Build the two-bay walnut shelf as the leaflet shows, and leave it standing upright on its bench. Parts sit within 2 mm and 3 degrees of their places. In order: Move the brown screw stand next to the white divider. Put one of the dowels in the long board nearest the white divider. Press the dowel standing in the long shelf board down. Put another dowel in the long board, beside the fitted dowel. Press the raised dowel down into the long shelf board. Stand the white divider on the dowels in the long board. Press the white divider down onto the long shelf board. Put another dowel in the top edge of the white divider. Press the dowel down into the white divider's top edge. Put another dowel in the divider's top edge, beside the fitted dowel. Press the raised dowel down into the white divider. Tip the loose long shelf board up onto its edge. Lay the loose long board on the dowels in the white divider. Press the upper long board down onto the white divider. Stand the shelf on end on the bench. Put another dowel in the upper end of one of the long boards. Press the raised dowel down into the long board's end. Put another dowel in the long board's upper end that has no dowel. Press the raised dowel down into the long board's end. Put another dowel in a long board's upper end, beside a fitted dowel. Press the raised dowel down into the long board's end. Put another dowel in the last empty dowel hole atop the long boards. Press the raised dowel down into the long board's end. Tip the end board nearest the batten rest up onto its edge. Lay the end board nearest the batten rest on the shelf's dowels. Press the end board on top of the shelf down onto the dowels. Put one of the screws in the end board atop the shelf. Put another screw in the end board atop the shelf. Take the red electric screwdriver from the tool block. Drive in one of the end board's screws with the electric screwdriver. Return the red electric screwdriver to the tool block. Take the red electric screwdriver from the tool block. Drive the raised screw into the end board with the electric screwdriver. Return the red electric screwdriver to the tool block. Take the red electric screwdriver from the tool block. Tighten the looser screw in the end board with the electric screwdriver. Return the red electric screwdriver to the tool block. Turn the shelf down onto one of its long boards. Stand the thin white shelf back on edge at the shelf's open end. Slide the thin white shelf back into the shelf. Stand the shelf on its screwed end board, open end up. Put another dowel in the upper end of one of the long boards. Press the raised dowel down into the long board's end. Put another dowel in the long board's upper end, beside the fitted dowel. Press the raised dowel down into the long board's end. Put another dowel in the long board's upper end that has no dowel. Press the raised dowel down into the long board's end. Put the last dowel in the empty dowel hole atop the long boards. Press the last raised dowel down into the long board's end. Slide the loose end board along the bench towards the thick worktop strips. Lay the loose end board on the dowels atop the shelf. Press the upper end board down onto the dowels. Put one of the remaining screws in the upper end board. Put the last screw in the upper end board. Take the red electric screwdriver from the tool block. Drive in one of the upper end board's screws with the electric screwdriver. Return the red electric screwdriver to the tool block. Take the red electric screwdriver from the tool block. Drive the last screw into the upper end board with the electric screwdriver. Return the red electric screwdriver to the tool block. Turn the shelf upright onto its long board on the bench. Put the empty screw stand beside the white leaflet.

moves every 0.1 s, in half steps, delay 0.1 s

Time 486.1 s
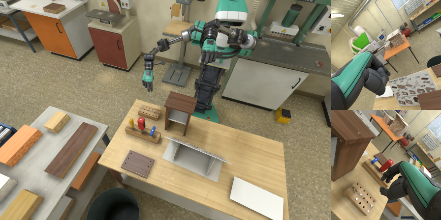C552 R480731472499599487491487401016t515531624i524562625m506563625r490540565l479540559e505704581 L558639431491590457514544589000t521456580i517453624m506456575r490460566l478461560e626647520

R456604526510520497500i500501500r500500501
R458604525510520499500t500499500
R458604525510520499500m500501500
R458602525510520499500
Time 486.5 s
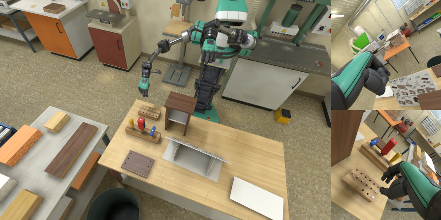C552 R470753478500600495477495403017t515531624i524563625m506562625r490540566l479539559e507709582 L558639431491590457514544589000t521456580i517453624m506456575r490460566l478461560e626647519

R461598521508518499500
R472588516506512501500
R485576510504508501500
R494562503
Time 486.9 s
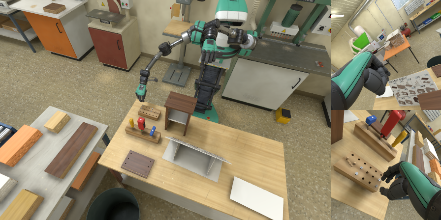C552 R464773482500600500467500406018t515531624i524563625m506563625r490540566l479539559e510714579 L558639431491590457514544589000t521456580i517453624m506456575r490460566l478461560e626647519

R498548502
R500524502
R502506500
hold
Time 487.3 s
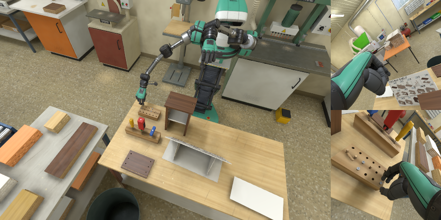C552 R464779482500600500467500406018t515531624i524563625m506563625r490540566l479539559e511716577 L558639431491590457514543589000t521456580i517453624m506456575r490460566l478461560e626647519

hold
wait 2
R500496500
hold
R500496500
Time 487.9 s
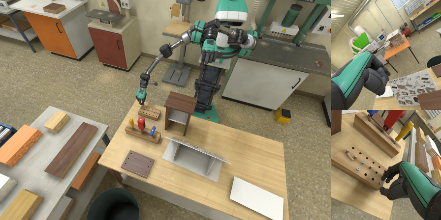C552 R464779482500600500467500406018t515531624i524563625m506563625r490540566l479539559e511716578 L558639431491590457514543589000t521456580i517453624m506456575r490460566l478461560e626647519

hold
hold
R497512494
R494524487
R494528485
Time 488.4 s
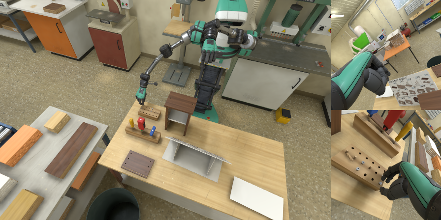C552 R463780482500600500467500406018t515531624i524563625m506563625r490540566l479539559e512716575 L558639431491590457514544589000t521456580i517453624m506456575r490460566l478461560e626647519

R496526487
R499524494
R500520500
R498510502
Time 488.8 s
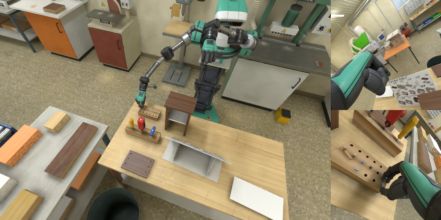C552 R462786479500600500467500406018t515531624i524563625m506563625r490540566l479539559e515717570 L558639431491590457514543589000t521456580i517453624m506456575r490460566l478461560e626647519

R500504500
hold
hold
R500500502
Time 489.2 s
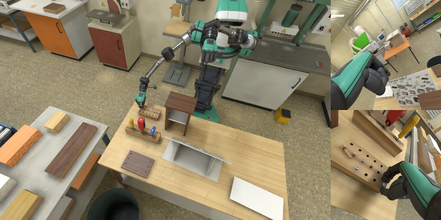C552 R462786479500600500467500406017t515531624i524562625m506563625r490540566l479539559e515718570 L558639431491590457514544589000t521456580i517453624m506456575r490460566l478461560e626647519

R500498502t500503500i500499500m500498500
Rt500505500i500496500m500496500
hold
Rt500504500i500496500m500496500
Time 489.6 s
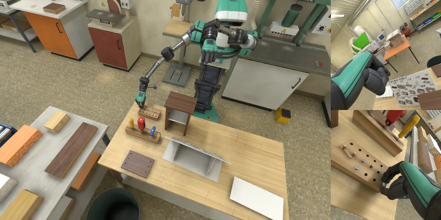C552 R462786480500600500467500406012t515534624i524560625m506561625r490540566l479539559e515717570 L558639431491590457514543589000t521456580i517453624m506456575r490460566l478461560e626647519

Rt500504500i500496500m500496500
Rt500505500i500496500m500496500
Rt500506500i500495500m500496500
Rt500507499i500495500m500496500
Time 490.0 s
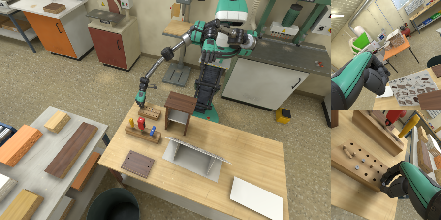C552 R462786480500600500467500406005t515536625i524556625m506556625r490540566l479539559e515717570 L558639431491590457514544589000t521456580i517453624m506456575r490460566l478461560e626647519

Rt500503499i500499500m500495500 L500500500
Rt500507498i499498499m500499499
Rt501509498r500500498l500501498
Rr500500497l501501498
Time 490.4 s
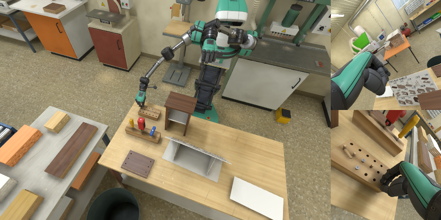C552 R462786480500600500467500406003t515536625i524554626m506553625r490540566l479539559e515717570 L558639431491590457514543589000t521456580i517453624m506456575r490460566l478461560e626647519

Rl501500497
Rt501507498i499497499m500498499r500500497l500500498
hold
hold
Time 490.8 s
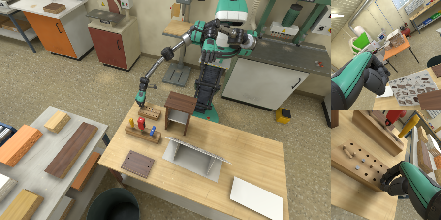C552 R462786480500600500467500406001t515538625i524554626m506555625r490540562l479539556e515717570 L558639431491590457514543589000t521456580i517453624m506456575r490460566l478461560e626647519

R500496500r500501499l500501499
R500488500
R500480500
R500476500
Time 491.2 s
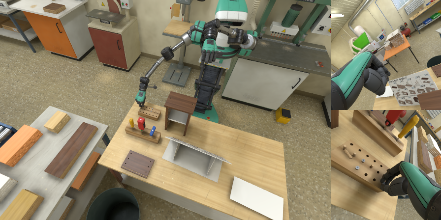C552 R462785480500600500467500406001t515538625i524555626m506555625r490541561l478540555e514717571 L558639431491590457514543589000t521456580i517453624m506456575r490460566l478461560e626647519

R500474500
R502474500
R500474500e488488513
R500478502 Le496502503
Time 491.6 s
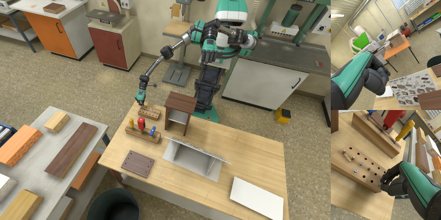C552 R462779480500600500467500406001t515539625i524555626m506555625r490541561l478540555e512715573 L558639431491590457514543589000t521456580i517453624m506456575r490460566l478461560e626647519

R500484500
hold
hold
hold
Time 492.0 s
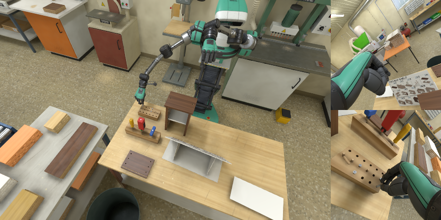C552 R462777480500600500467500406001t515539625i524555626m506555625r490541561l478540555e511714574 L558639431491590457514543589000t521456580i517453624m506456575r490460566l478461560e626647520

hold
hold
R500486500
R500466500
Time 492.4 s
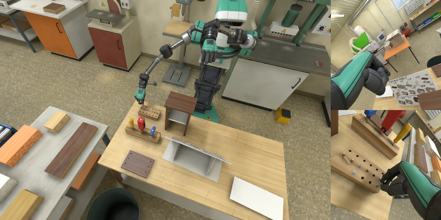C552 R462777480500600500467500406001t515539625i524555626m506555625r490541561l478540555e511714574 L558639431491590457514543589000t521456580i517453624m506456575r490460566l478461560e626647520

R502436500
R504414501
R506396499
R509388495
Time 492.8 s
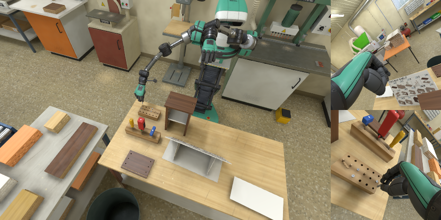C552 R463762479500600500467500406001t515539625i524555626m506555625r490541561l478540555e508709578 L558639431491590457514543589000t521456580i517453624m506456575r490460566l478461560e625647520

R511384495
R511382493
R511382495
R513384494
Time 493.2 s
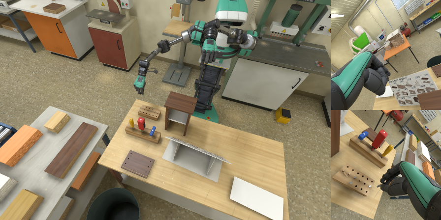C552 R465738478500600500467500406001t515539625i524555626m506555625r490541561l478540555e505702577 L558639431491590457514543589000t521456580i517453624m506456575r490460566l478461560e625647520

R517386492
R522386489e497458473
R530388484 Le502500498
R539394479
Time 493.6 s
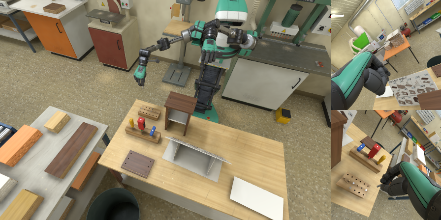C552 R469714476500600500467500406001t515539625i524555626m506555625r490541561l478540555e505694572 L558639431491590457514544589000t521456580i517453624m506456575r490460566l478461560e626647519

R559412469
R578434460
R593458452
R602476449
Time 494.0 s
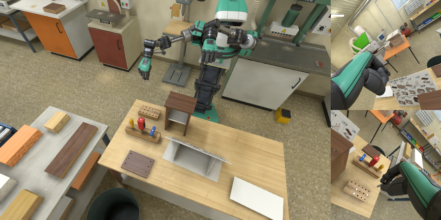C552 R482697469500600500467500406001t515539625i524555626m506555625r490541561l478540555e508689562 L558639431491590457514544589000t521456580i517453624m506456575r490460566l478461560e626647520

R604490447t500506498i499496498r500501499
R604496447
R604498447
R606500447e533492452
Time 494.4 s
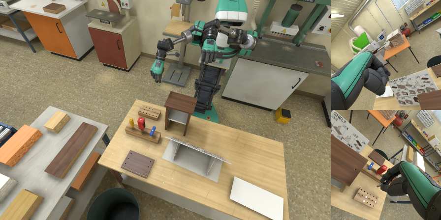C552 R504695458500600500467500406001t515539625i524554625m506555625r490542560l478540555e514689552 L558639431491590457514543589000t521456580i517453624m506456575r490460566l478461560e626647519

R604500447 Le500500500
R604500447
R604498447
R604500447
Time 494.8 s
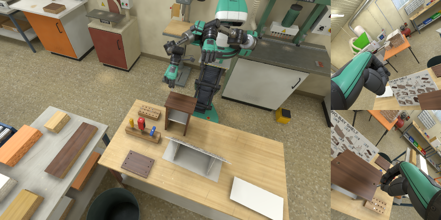C552 R526695446500600500467500406001t515539625i524554625m506555625r490542560l478540555e524687541 L558639431491590457514543589000t521456580i517453624m506456575r490460566l478461560e626647520

R604500447
R602500449
R593506454
R580516460
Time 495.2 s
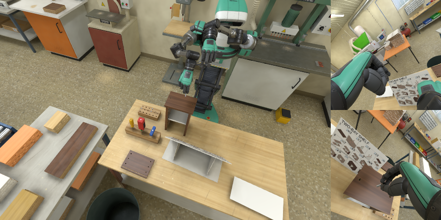C552 R548695435500600500467500406001t515539625i524554625m506555625r490542560l478540555e538683531 L558639431491590457514543589000t521456580i517453624m506456575r490460566l478461560e626647519

R548534476
R519544490
R502532500
R498510502
